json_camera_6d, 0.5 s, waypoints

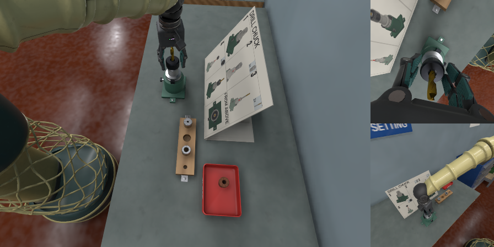R -47 -230 686, -1 45 89, -99 15 -9, 60. Camera 668, 1 -45 -89
{"arm": {"position": [-0.047, -0.230, 0.686], "rotation": [0.170, 0.879, -0.446, -0.985, 0.147, -0.085], "gripper": 0.060}}

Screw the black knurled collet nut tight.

{"arm": {"position": [-0.047, -0.230, 0.687], "rotation": [0.839, 0.488, -0.241, -0.544, 0.745, -0.385], "gripper": 0.060}}
